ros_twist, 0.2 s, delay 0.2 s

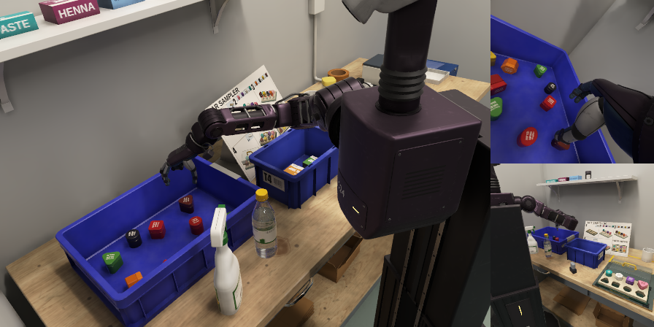R 428 -414 195, 8 -2 -100, 97 -20 9, 62, tips 12 2 104, 20 76 105, 5 77 106, -9 34 55, -18 33 50. Base. Camera 380 502 846, -12 -81 -57, -97 21 -9

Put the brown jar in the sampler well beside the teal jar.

twist: {linear: {x: -0.004, y: -0.072, z: -0.068}, angular: {x: 0.33, y: -0.08, z: -0.98}}
gripper: {position: 0.062}
thumb: {thumb_x: 0.000, thumb_y: 0.000, thumb_z: 0.000}
index: {index_x: 0.000, index_y: 0.000, index_z: 0.000}
middle: {middle_x: 0.000, middle_y: 0.000, middle_z: 0.000}
ring: {ring_x: 0.000, ring_y: 0.000, ring_z: 0.000}
little: {little_x: 0.000, little_y: 0.000, little_z: 0.000}
cmd_vel: {linear: {x: 0.000, y: 0.000}, angular: {z: 0.00}}
